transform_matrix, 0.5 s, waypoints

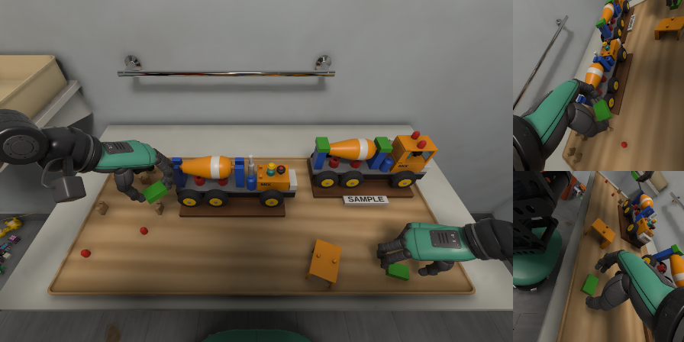R 293 -315 790, -1 -1 -100, 29 96 -1, 61, tips 15 9 124, 24 84 126, 6 85 125, -10 40 66, -22 39 59. L 407 211 911, 0 1 -100, -68 74 1, 37, tips 15 -21 124, 23 -73 125, 6 -73 125, -10 -43 56, -22 -42 51. Base. Head 0 43. Camera 134 0 1294, 64 0 -77, 0 -100 0
right matrix: -0.957 0.290 -0.007 0.293 0.290 0.957 -0.006 -0.315 0.005 -0.008 -1.000 0.790; gripper: 0.061; thumb: 0.015 0.009 0.124; index: 0.024 0.084 0.126; middle: 0.006 0.085 0.125; ring: -0.010 0.040 0.066; little: -0.022 0.039 0.059
left matrix: -0.736 -0.677 -0.002 0.407 -0.677 0.736 0.005 0.211 -0.002 0.005 -1.000 0.911; gripper: 0.037; thumb: 0.015 -0.021 0.124; index: 0.023 -0.073 0.125; middle: 0.006 -0.073 0.125; ring: -0.010 -0.043 0.056; little: -0.022 -0.042 0.051
base: 0.000 0.000 0.000
head: 0.001 0.751

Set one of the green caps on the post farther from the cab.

right index: 0.024 0.085 0.126; little: -0.021 0.039 0.059
left matrix: -0.170 -0.985 -0.003 0.478 -0.985 0.170 -0.004 0.200 0.005 0.003 -1.000 0.930; gripper: 0.022; thumb: 0.017 -0.050 0.115; index: 0.022 -0.056 0.121; middle: 0.005 -0.058 0.120; ring: -0.010 -0.042 0.056
head: 0.002 0.751
